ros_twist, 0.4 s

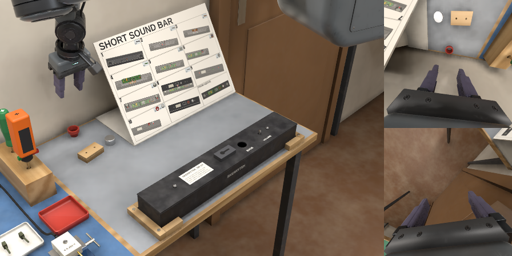R 580 -331 237, 0 0 -100, 36 93 0, 94. L 512 467 166, 28 9 -96, -30 95 0, 46. Base. Camera -633 662 835, 73 -36 -58, -44 -90 0

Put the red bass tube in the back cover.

right_twist: {linear: {x: 0.000, y: 0.000, z: 0.000}, angular: {x: 0.00, y: 0.00, z: 0.00}}
right_gripper: {position: 0.094}
left_twist: {linear: {x: 0.002, y: 0.001, z: -0.186}, angular: {x: 0.00, y: 0.00, z: 0.00}}
left_gripper: {position: 0.046}
cmd_vel: {linear: {x: 0.000, y: 0.000}, angular: {z: 0.000}}
